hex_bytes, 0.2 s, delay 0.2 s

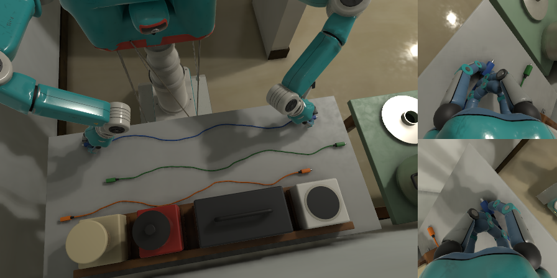R -383 824 274, -65 76 -9, 75 65 9, 0, tips 0 15 99, 11 0 124, 0 -15 77, -10 0 124. L 349 825 369, 65 75 8, 75 -66 10, 0, tips 0 -15 100, 12 0 124, 0 15 77, -10 0 123. Base. Camera 840, 0 94 33, 100 -1 0

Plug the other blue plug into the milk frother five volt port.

7717F86A28046BE68FFFF80080080080080080080080080080080080076077F63F8066C4967FF1800800800800800800800800800800800800800800800
